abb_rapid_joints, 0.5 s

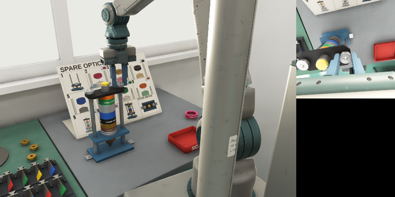R joints 6 10 23 108 -4 63 16, 477 105 252, 0 0 -100, 4 -100 0, 27. Torso joints 466. Camera -319 378 541, 83 -40 -39, -44 -90 -1
MoveAbsJ [6.2,10.5,22.7,107.8,-4.3,62.6,15.9], vmax, fine, tool0;
g_MoveTo 26.7;
Set_torso [465.8];

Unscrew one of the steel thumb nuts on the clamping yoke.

MoveAbsJ [15.7,11.4,33.7,107.9,-6.9,62.9,-49.9], vmax, fine, tool0;
g_MoveTo 0.0;
